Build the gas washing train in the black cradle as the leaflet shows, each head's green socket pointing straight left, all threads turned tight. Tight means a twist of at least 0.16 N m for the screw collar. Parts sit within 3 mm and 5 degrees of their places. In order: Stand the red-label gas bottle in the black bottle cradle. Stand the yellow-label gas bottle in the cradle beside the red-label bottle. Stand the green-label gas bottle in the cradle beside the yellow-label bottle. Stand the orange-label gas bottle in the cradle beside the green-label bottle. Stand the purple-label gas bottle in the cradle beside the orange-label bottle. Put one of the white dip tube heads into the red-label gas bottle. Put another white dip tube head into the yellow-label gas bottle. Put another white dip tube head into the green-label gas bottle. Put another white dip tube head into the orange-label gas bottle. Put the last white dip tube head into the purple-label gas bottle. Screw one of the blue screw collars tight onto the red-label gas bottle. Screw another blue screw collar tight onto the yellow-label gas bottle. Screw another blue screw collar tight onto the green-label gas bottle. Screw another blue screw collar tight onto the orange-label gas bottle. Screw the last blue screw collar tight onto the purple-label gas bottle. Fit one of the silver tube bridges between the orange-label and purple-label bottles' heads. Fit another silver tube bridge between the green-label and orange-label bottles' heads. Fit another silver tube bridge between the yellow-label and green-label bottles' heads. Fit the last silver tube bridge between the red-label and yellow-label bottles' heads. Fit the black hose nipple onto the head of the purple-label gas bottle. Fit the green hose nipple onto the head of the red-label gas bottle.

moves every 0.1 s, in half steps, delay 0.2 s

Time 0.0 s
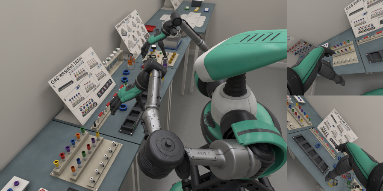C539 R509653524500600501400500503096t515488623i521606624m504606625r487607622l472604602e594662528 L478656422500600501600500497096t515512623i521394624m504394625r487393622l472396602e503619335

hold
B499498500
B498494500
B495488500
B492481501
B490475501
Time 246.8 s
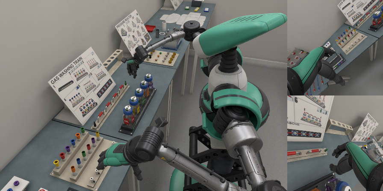C539 R474702550501600499442501581026t515526624i523567625m507567625r490540566l479540559e565636565 L476656351500600500586500449096t515512623i521394624m504394625r487393622l472396602e568644314

R429540487499428502500t499495502i500503501m500503501r500500501l500500501
R439540488499436502500
R465542492501458504500i500503501
R486538495501480504500
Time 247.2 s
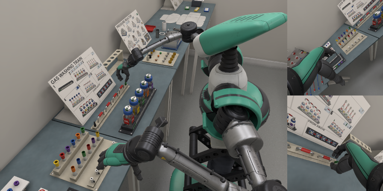C539 R460710547501600499410502544025t515527624i523567625m507568625r490540566l478539559e560638563 L476656351500600500586500449096t515512623i521394624m504394625r487393622l472396602e568644314

R498524499
R500508500498500500500
hold
hold
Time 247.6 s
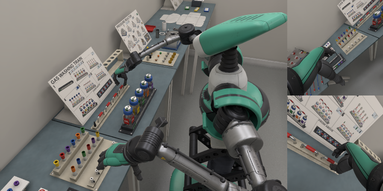C539 R458715547500600500407500536028t515525625i523568626m507568625r490540566l478539560e559640563 L476656351500600500586500449096t515512623i521394624m504394625r487393622l472396602e568644314

hold
R500510498t500502500i500499500
R499522496500502502500t501507499i500497500m500498500r500500499l501500499
R499526496t500503500r500500499l501500500
R500522498t500504499
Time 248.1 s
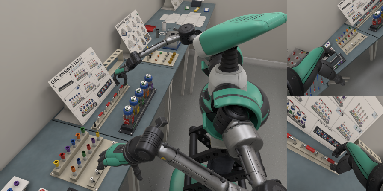C539 R458716547500600499407501537027t515526625i523568626m507568625r490540566l478539560e558641563 L476656351500600500586500449096t515512623i521394624m504394625r487393622l472396602e568644314

R500512500t500499500m500498500r500500501
Rt500499500m500499500
hold
Rt500502500i500497500m500498500
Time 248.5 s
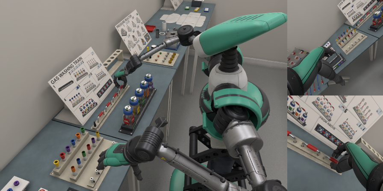C539 R458720546499600499407500537021t515530624i523565626m507566625r490540566l479539559e558642562 L476656351500600500586500449096t515512623i521394624m504394625r487393622l472396602e568644314

Rt500504500i500495500m500495500
Rt500504500i500494500
Rt500504500i500494500m500495500
Rt500504500i500494500m500495500
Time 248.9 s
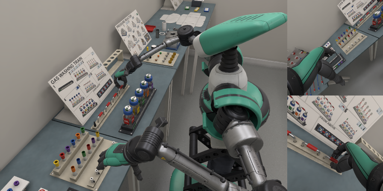C539 R458720546499600499407500537014t515532624i523561626m507562625r490540567l479539560e558642562 L476656351500600500586500449096t515512623i521394624m504394625r487393622l472396602e568644314

Rt500499500i500498500m500495500
Rt500502499i500498499m500499499r500500499
Rt500508498i499497499m500499499r500500498l500500499
Rt501510498i499497499r500500497l500500497
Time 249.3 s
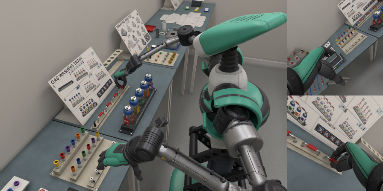C539 R458720546499600499407500537012t515531625i524558626m507558626r490540566l479539560e558642562 L476656351500600500586500449096t515512623i521394624m504394625r487393622l472396602e568644314

Rt501509498i499496499m499498499r500500497
R500500500i500495498m499496498r500500497l501500497
Rr500500497l501500498
Rr500500497l500500498
